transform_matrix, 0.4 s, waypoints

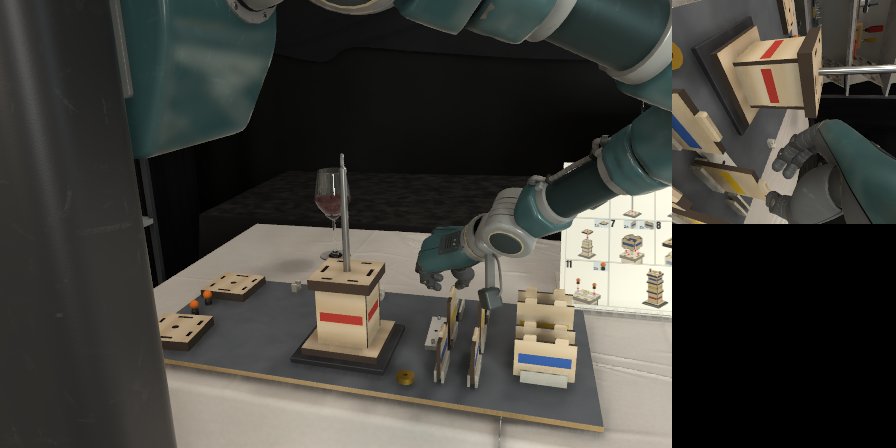R 523 -168 131, 70 -1 -72, 4 100 3, 20, tips 15 29 125, 23 65 126, 6 64 125, -10 40 66, -22 39 59. Base. Camera -337 -289 498, 90 33 -29, 33 -94 -5
matrix: -0.718 0.041 0.695 0.523 0.047 0.999 -0.010 -0.168 -0.695 0.026 -0.719 0.131; gripper: 0.020; thumb: 0.015 0.029 0.125; index: 0.023 0.065 0.126; middle: 0.006 0.064 0.125; ring: -0.010 0.040 0.066; little: -0.022 0.039 0.059
base: 0.000 0.000 0.000

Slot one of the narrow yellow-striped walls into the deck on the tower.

matrix: -0.707 0.000 0.707 0.524 0.000 1.000 0.000 -0.171 -0.707 0.000 -0.707 0.129; thumb: 0.015 0.028 0.124; index: 0.024 0.064 0.126; middle: 0.006 0.064 0.126; little: -0.021 0.039 0.059
